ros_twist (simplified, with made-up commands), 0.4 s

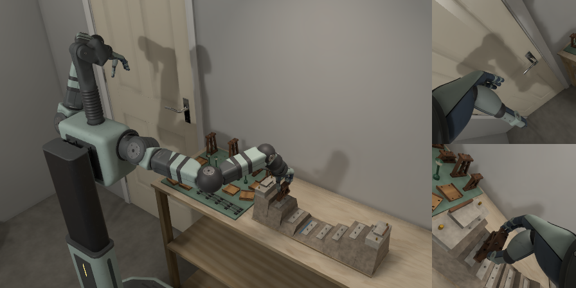R 426 -607 1025, 1 0 -100, 100 -7 1, 51, tips 12 8 105, 19 72 106, 5 72 105, -8 36 47. L 482 325 1310, 0 0 -100, -100 0 0, 81, tips 13 10 103, 18 -89 104, 3 -89 105, -11 -90 102. Base. Camera -828 -1264 2092, 67 53 -52, 59 -81 -6

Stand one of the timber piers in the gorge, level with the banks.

right_twist: {linear: {x: -0.002, y: -0.001, z: -0.023}, angular: {x: 0.00, y: 0.00, z: 0.00}}
right_gripper: {position: 0.037}
right_thumb: {thumb_x: 0.000, thumb_y: 0.000, thumb_z: 0.000}
right_index: {index_x: 0.000, index_y: 0.000, index_z: 0.000}
right_middle: {middle_x: 0.000, middle_y: 0.000, middle_z: 0.000}
right_ring: {ring_x: 0.000, ring_y: 0.000, ring_z: 0.000}
left_twist: {linear: {x: 0.001, y: 0.001, z: 0.000}, angular: {x: 0.00, y: 0.00, z: 0.00}}
left_gripper: {position: 0.081}
left_thumb: {thumb_x: 0.000, thumb_y: 0.000, thumb_z: 0.000}
left_index: {index_x: 0.000, index_y: 0.000, index_z: 0.000}
left_middle: {middle_x: 0.000, middle_y: 0.000, middle_z: 0.000}
left_ring: {ring_x: 0.000, ring_y: 0.000, ring_z: 0.000}
cmd_vel: {linear: {x: 0.000, y: 0.000}, angular: {z: 0.000}}
